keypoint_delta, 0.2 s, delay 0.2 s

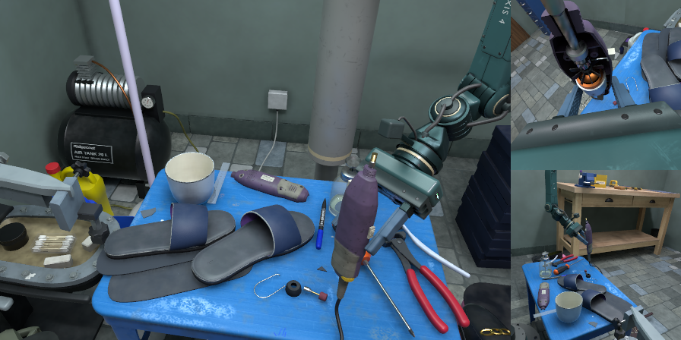R 146 436 394, -64 56 -52, -60 5 80, 53. Camera 624, 0 63 78, 100 0 0

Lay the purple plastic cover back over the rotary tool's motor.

R508509506489490505501489489
